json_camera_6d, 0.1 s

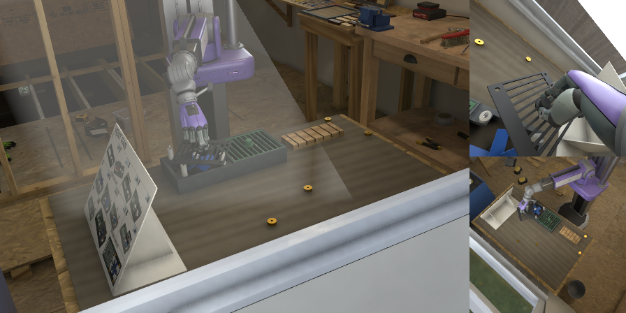R -101 -32 1532, 6 88 47, 34 42 -84, 16, tips 15 31 122, 25 62 123, 6 63 122, -8 28 65, -17 31 56. Base. Camera 870, -7 -88 -48
{"arm": {"position": [-0.101, -0.032, 1.532], "rotation": [0.939, -0.213, 0.270, 0.338, 0.425, -0.840], "gripper": 0.016, "thumb": [0.015, 0.031, 0.122], "index": [0.025, 0.062, 0.123], "middle": [0.006, 0.063, 0.122], "ring": [-0.008, 0.028, 0.065], "little": [-0.017, 0.031, 0.056]}, "base": [0.000, 0.000, 0.000]}

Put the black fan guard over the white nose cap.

{"arm": {"position": [-0.113, -0.049, 1.567], "rotation": [0.838, -0.311, 0.448, 0.541, 0.370, -0.756], "gripper": 0.001, "thumb": [0.017, 0.045, 0.116], "index": [0.023, 0.054, 0.121], "middle": [0.006, 0.056, 0.120], "ring": [-0.008, 0.028, 0.064], "little": [-0.016, 0.031, 0.057]}, "base": [0.000, 0.000, 0.000]}
